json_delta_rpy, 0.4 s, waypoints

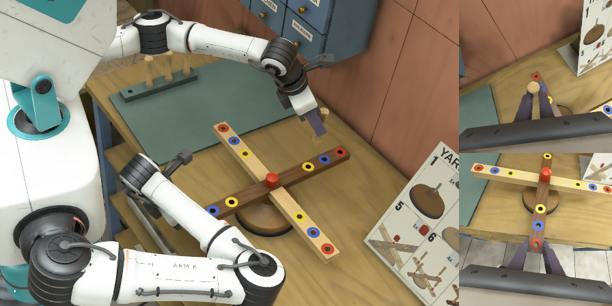R 343 -17 892, 45 10 -89, 21 -98 0, 36. L 684 81 996, 49 -5 -87, -11 -99 -1, 14. Base. Camera 49 -795 2002, 29 62 -73, 93 -36 7

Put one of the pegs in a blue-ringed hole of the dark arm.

{"right": {"position": {"x": -0.2, "y": -0.1, "z": 0.2}, "rotation": {"roll": 0.0, "pitch": 0.1, "yaw": 0.0}, "grip": 0.00}, "left": {"position": {"x": 16.3, "y": -20.4, "z": -22.7}, "rotation": {"roll": -0.2, "pitch": -0.5, "yaw": -4.2}, "grip": 0.00}, "base": {"forward": 0.2, "left": -0.1, "turn_left": 0.0}}
